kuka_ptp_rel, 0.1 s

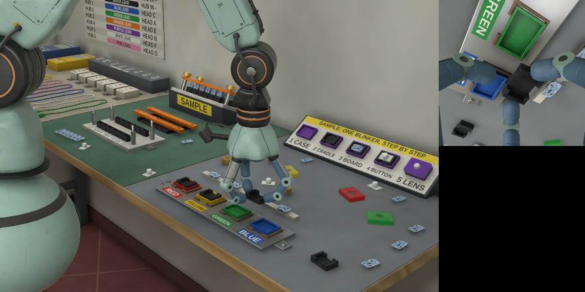R joints 40 26 120 12 28 -50, 298 -269 850, 0 0 -100, 100 0 0, 39, tips 0 -25 132, 25 13 133, -26 14 133. Torso joints 253. Base. Camera -369 -965 1327, 60 71 -36, 76 -65 0

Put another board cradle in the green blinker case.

PTP_REL {A1 -0.53, A2 -0.25, A3 1.90, A4 0.52, A5 -1.64, A6 0.08}
GRIP(36.4)
